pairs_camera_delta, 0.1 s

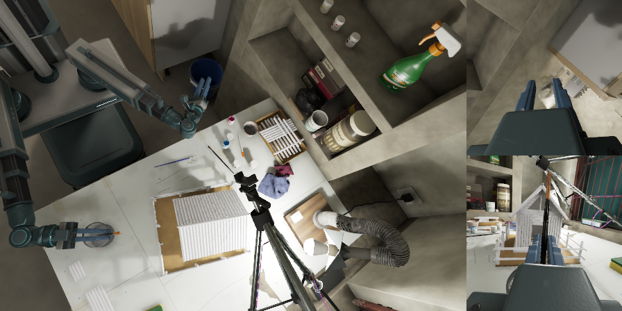R -405 251 840, 100 0 9, 3 95 -30, 9. L -118 -319 1125, 25 -90 36, -84 -2 54, 26. Camera 1075, 22 -30 -93

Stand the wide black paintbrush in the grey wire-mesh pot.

R: position x=+0 y=+0 z=+0 grip=+23 | L: position x=+0 y=+0 z=+0 rotation rx=-0.2 ry=-0.1 rz=+0.0
